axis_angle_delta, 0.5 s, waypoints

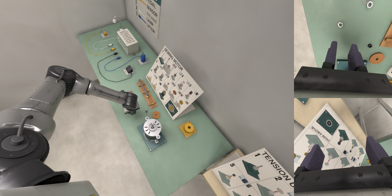R 326 -512 1108, 18 1 -98, -71 69 -13, 94. L 392 377 911, 6 15 -99, 93 -37 -1, 27. Base. Head 45 61. Camera 206 46 1732, 34 34 -88, 71 -71 0

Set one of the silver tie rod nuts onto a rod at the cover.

right position: 0.0 0.0 0.0
left position: 0.2 3.7 -6.1; rotation: -0.38 0.07 0.92 23.5
base: 0.0 0.0 0.0
